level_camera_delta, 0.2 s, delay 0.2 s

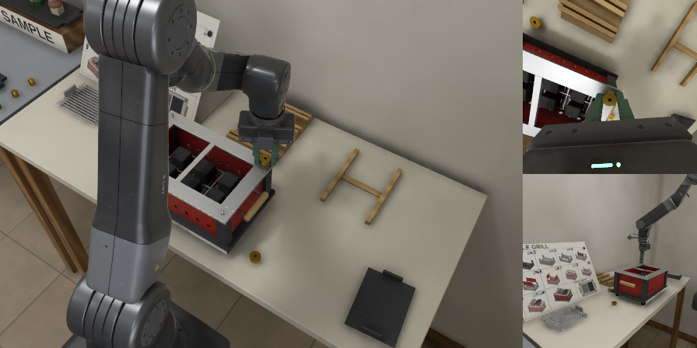R 24 828 708, 0 100 0, 100 0 -6, 25. Base. Camera 984, 1 78 63, 100 -2 0

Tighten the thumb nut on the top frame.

R501500499500408500515 B500500500
